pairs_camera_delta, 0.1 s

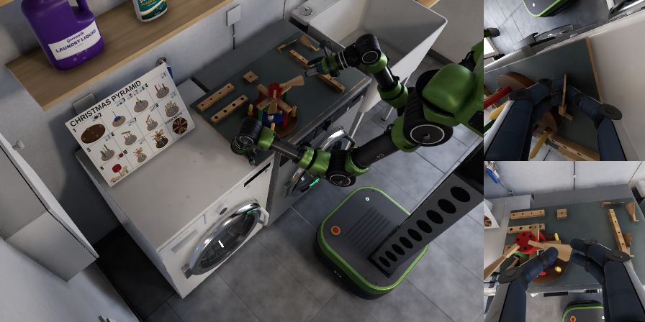R 246 -341 1436, -49 -9 87, 73 -58 36, 17, tips 0 -17 145, 12 16 146, -12 16 146. L 46 -46 1553, 36 11 93, -86 42 28, 0, tips 0 7 145, 12 -7 146, -12 -7 146. Base. Camera 2198, 1 -51 -86

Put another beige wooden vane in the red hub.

R: position x=+0 y=+0 z=+0 grip=+1 thumb thumb_x=+0 thumb_y=+0 thumb_z=+0 index index_x=+0 index_y=+0 index_z=+0 middle middle_x=+0 middle_y=+0 middle_z=+0 | L: position x=+0 y=-1 z=-1 thumb thumb_x=+0 thumb_y=-15 thumb_z=-8 index index_x=+0 index_y=+14 index_z=-6 middle middle_x=+0 middle_y=+13 middle_z=-6 | base forward=+0 left=+0 turn_left=+0.0
